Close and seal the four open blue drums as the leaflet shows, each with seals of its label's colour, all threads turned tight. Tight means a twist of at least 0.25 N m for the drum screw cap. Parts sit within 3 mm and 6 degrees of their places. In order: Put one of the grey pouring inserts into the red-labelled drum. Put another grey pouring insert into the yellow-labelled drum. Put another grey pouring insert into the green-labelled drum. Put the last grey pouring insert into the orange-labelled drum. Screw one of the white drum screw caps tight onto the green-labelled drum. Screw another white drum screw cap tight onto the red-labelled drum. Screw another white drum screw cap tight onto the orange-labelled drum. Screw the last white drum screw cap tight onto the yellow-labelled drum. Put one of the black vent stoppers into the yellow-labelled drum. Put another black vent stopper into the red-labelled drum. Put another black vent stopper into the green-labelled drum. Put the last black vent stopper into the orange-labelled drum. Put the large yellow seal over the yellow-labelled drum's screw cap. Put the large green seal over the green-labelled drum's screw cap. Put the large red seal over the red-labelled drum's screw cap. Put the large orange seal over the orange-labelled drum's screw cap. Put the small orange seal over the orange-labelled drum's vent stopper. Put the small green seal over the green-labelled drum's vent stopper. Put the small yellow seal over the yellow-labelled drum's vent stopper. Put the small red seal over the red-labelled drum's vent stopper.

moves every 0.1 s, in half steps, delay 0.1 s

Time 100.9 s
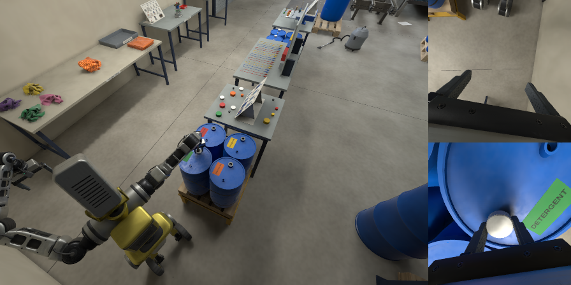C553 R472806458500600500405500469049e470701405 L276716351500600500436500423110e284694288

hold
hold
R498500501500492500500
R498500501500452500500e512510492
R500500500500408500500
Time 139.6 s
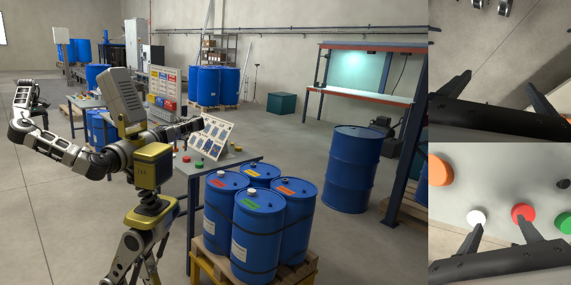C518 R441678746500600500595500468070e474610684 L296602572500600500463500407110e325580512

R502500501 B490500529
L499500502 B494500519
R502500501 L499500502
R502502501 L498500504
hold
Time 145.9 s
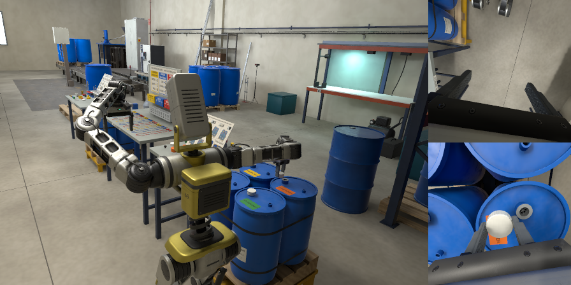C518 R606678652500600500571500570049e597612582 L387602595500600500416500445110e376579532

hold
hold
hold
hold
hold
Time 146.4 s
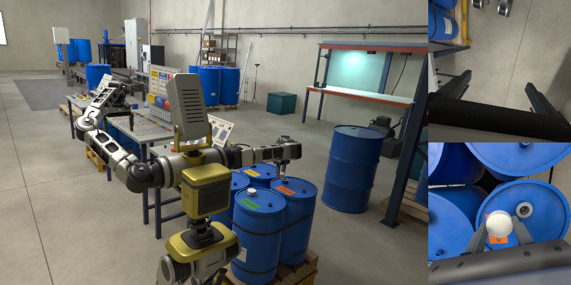C518 R606678653500600500571500570049e597612582 L387602595500600500416500445110e376579531

hold
R502500501500494500500
R510500508500464500500
R518500517500432500500
R522500521500418500500
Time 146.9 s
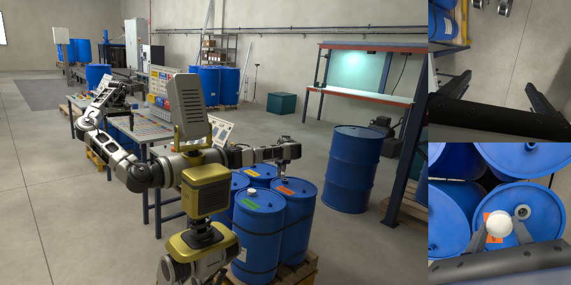C518 R608678655500600500551500586049e596612585 L387602595500600500416500445110e376579531

R522500521500416500500
R521502521500414500500
R522504519500414500500
R523506520501414498500
R522508519501414498500
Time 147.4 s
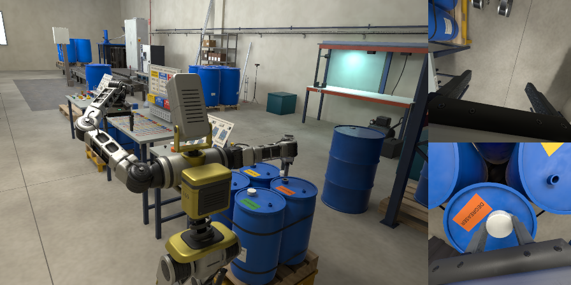C518 R614678660500600500474500597049e594613592 L387602595500600500416500445110e376579531

R518514517500414500500
R516518516500418500500
R510526510500436500500
R507532504500458500500
R502534501500478500500
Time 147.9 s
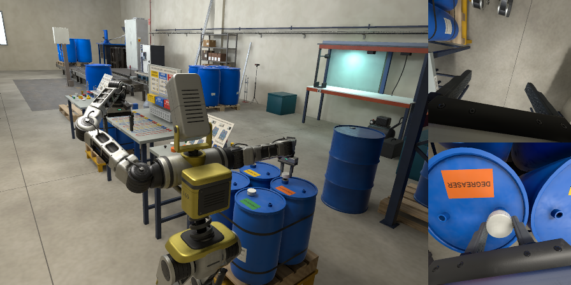C518 R617683663500600500424500565049e591614598 L387602595500600500416500445110e376579531

R500532500
R500524500
R500516500
R500514500
hold
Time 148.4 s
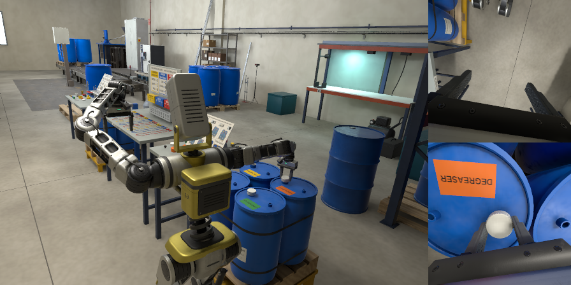C518 R617690664500600500420500560049e589616600 L387602595500600500416500445110e376579531

hold
hold
R499504497500548500500
R499506497500598500500
R499506497500618500500
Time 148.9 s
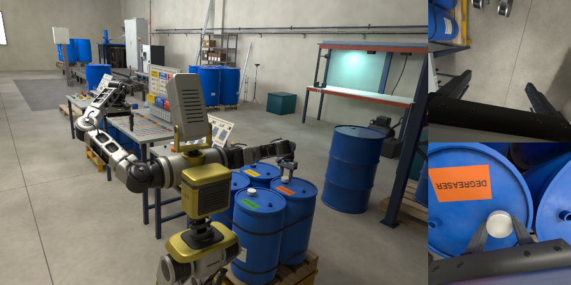C518 R617690664500600500445500583049e589615600 L387602595500600500416500445110e376579531

R499506497500620500500
R499506497500620500500
R499506497500620500500
R499506497500620500500e502506496 Le500500500
R499506497500620500500
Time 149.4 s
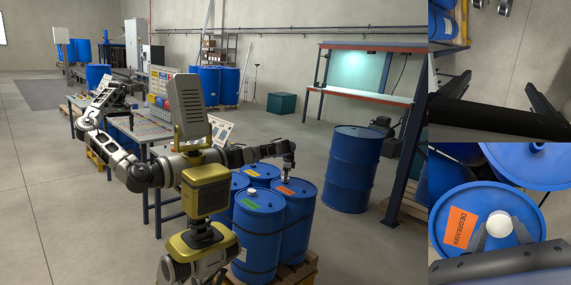C518 R617690664500600500549500587049e589616600 L387602595500600500416500445110e376579531

R501506498500620500500
R501506498500620500500
R501506498500622500500
R501506498500622500500
R501506498500620500500
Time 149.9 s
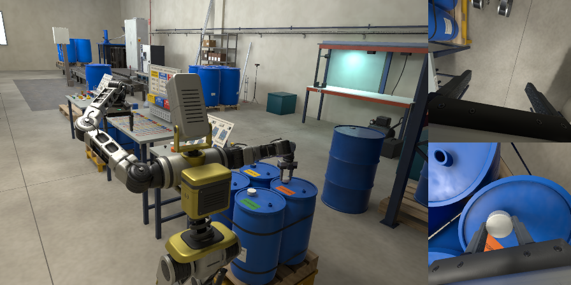C518 R617690664500600500600500496049e589616600 L386602595500600500416500445110e376579531

R501506498500620500500
R501506498500620500500
R501506498500620500500
R501506498500620500500
R501506498500622500500
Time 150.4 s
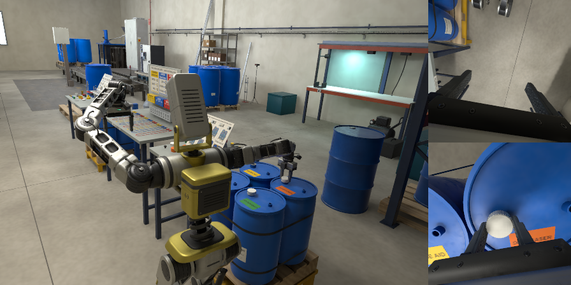C518 R617690664500600500552500415049e589615600 L386602595500600500416500445110e376579531

R501506498500622500500
R501506498500620500500
R502506496500620500500
R502506496500620500500
R502506496500620500500e501506498 Le500500500
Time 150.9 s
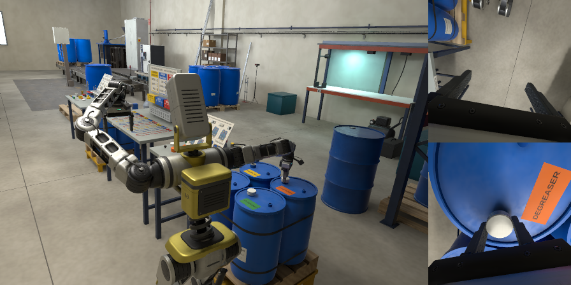C518 R617690664500600500447500415049e589615601 L386602595500600500416500445110e376579531

R502506496500620500500
R502506496500620500500
R502506496500612500500
R502506496500572500500
R502506496500528500500
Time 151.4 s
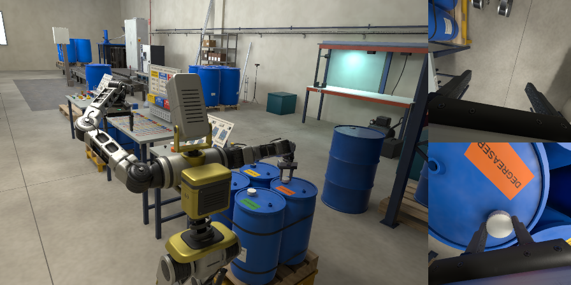C518 R617691664500600500400500502049e589616601 L386602595500600500416500445110e376579531

hold
R500506496498502499500
hold
hold
R502506496498500499515
R502506496498500499514
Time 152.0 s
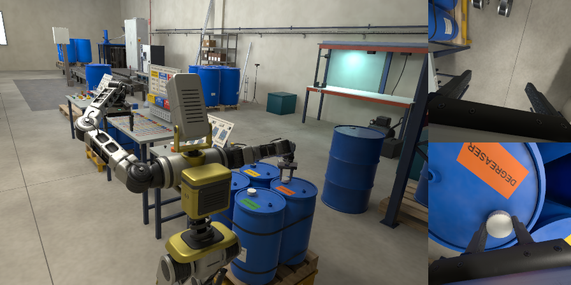C518 R617691664500600500400500507062e589616601 L387602595500600500416500445110e376579531

R500502500500502500500
hold
R500498500500492500500
R500500500500450500500
R500500500500408500500
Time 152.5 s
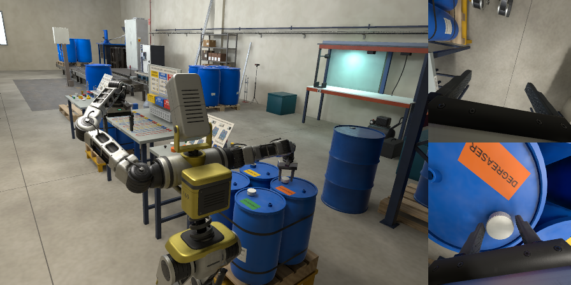C518 R617691664500600500400500492063e589616601 L387602595500600500416500445110e376579531

R500500500500386500500
R500498500500382500500
R500500500500382500500
R501500498500382500500
R500500500500382500500
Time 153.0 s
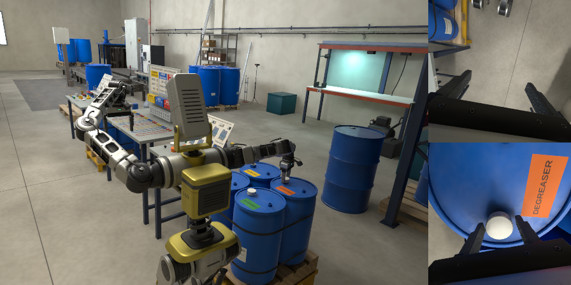C518 R617691663500600500459500409063e589615601 L387602595500600500416500445110e376579531

R502500501500382500500
R500500500500382500500
R500500500500382500500
R500498500500382500500e502506496 Le500500500
R499500502500382500500
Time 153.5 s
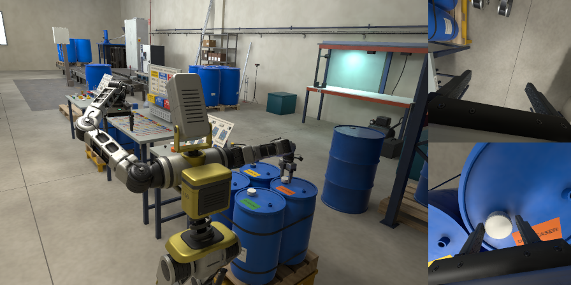C518 R617691663500600500554500416063e589615600 L387602595500600500416500445110e376579531

R499500502500382500500
R501500498500382500500
R500500500500382500500
R500500500500382500500
R500500500500380500500
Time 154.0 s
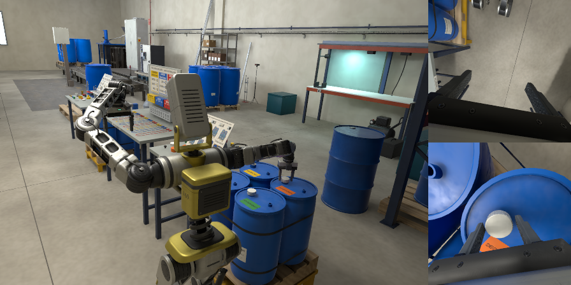C518 R617691664500600500598500520063e589616600 L387602595500600500416500445110e376579531

R500500500500380500500
R500500500500382500500
R500500500500382500500
R500498500500382500500
R500498500500382500500
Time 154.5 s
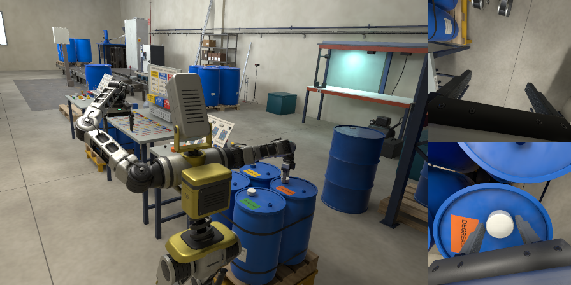C518 R617691664500600500526500597063e589615600 L387602595500600500416500445110e376579531

R500500500500382500500
R500500500500382500500
R500500500498382499500
R500500500498390499500e500508500 Le500498500
R500500500499430502500
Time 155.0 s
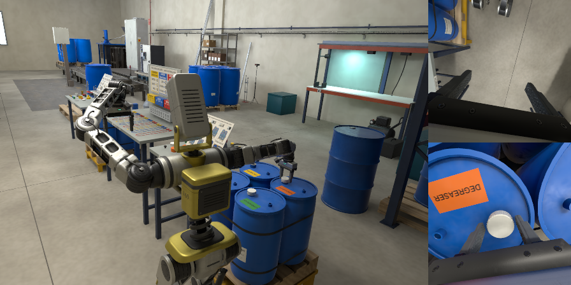C518 R617691663500600500428500570063e589616600 L387602595500600500416500445110e376579531

R499500502500472500460
R501500498500494500460
R501500498500500500460
R501500498500502500490
R501500498500510500490
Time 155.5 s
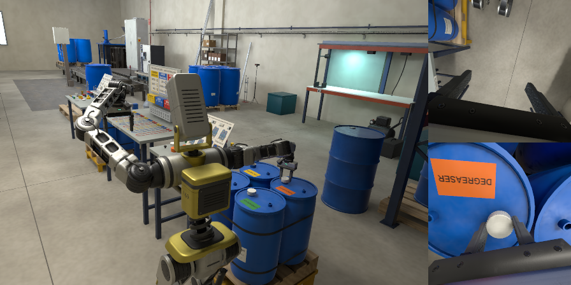C518 R617691664500600500420500560049e589616600 L387602595500600500416500445110e376579531

R501500498500550500490
R501500498500592500500
R501500498500614500500
R501500498500620500500
R501500498500620500500
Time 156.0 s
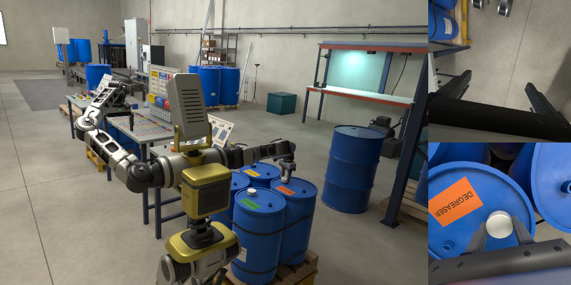C518 R617691664500600500486500599049e589616600 L387602595500600500416500445110e376579531

R501500498500620500500
R501500498500620500500
R501500498500620500500
R501500498500620500500
R502500496500620500500
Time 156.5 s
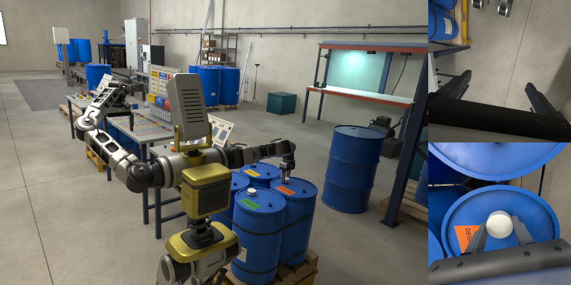C518 R617691664500600500575500566049e589616600 L387602595500600500416500445110e376579531

R502500496500620500500
R502500496500620500500
R501500498500620500500
R501500498500620500500
R501500498500620500500e503504499
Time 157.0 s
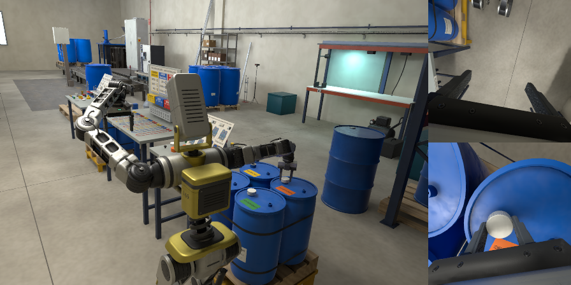C518 R617691664500600500588500453049e589615601 L387602595500600500416500445110e376579531

R502500496500620500500
R502500496500620500500
R501500498500618500500
R501500498500618500500
R501500498500618500500
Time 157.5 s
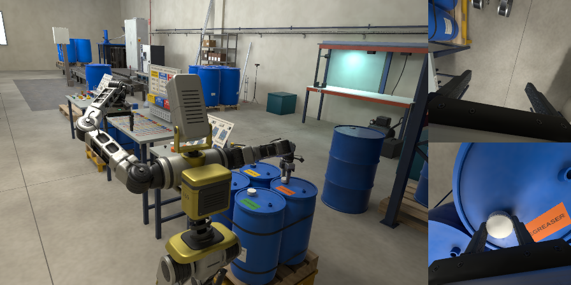C518 R617691664500600500509500400049e589616601 L387602595500600500416500445110e376579531

R501500498500620500500
R501502498500620500500
R501502498500618500500
R501502498500618500500
R501502498500620500500
